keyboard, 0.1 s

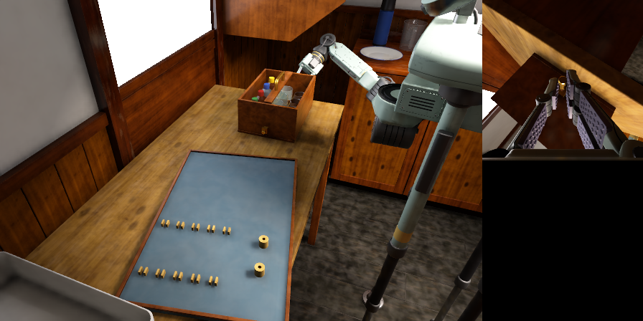R 223 618 1375, -63 54 -55, 76 59 -29, 11. Base. Camera 665, 0 59 80, 100 1 0

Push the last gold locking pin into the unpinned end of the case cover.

> a1 s2 x5
